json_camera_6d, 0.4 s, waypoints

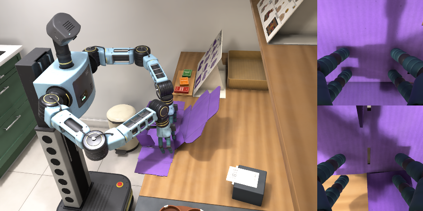R 46 182 1379, 20 76 61, 18 -64 74, 69, tips 18 -42 131, 19 43 131, -19 43 131, -19 -42 131. L 61 97 1523, 13 82 56, 21 -57 79, 57, tips 19 36 131, 19 -37 131, -19 -36 131, -19 36 131. Base. Camera 1838, -6 -82 -58
{"right": {"position": [0.046, 0.182, 1.379], "rotation": [-0.962, 0.042, 0.269, 0.180, -0.644, 0.743], "gripper": 0.069, "thumb": [0.018, -0.042, 0.131], "index": [0.019, 0.043, 0.131], "middle": [-0.019, 0.043, 0.131], "ring": [-0.019, -0.042, 0.131]}, "left": {"position": [0.061, 0.097, 1.523], "rotation": [-0.968, -0.013, 0.252, 0.213, -0.574, 0.790], "gripper": 0.057, "thumb": [0.019, 0.036, 0.131], "index": [0.019, -0.037, 0.131], "middle": [-0.019, -0.036, 0.131], "ring": [-0.019, 0.036, 0.131]}, "base": [0.000, 0.000, 0.000]}

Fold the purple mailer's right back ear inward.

{"right": {"position": [0.057, 0.184, 1.388], "rotation": [-0.964, 0.011, 0.265, 0.202, -0.615, 0.762], "gripper": 0.068, "thumb": [0.018, -0.041, 0.131], "index": [0.019, 0.042, 0.131], "middle": [-0.019, 0.045, 0.132], "ring": [-0.019, -0.042, 0.131]}, "left": {"position": [0.061, 0.104, 1.529], "rotation": [-0.966, -0.006, 0.257, 0.214, -0.573, 0.791], "gripper": 0.069, "thumb": [0.019, 0.040, 0.132], "index": [0.019, -0.045, 0.132], "middle": [-0.019, -0.037, 0.131], "ring": [-0.019, 0.036, 0.131]}, "base": [0.000, 0.000, 0.000]}
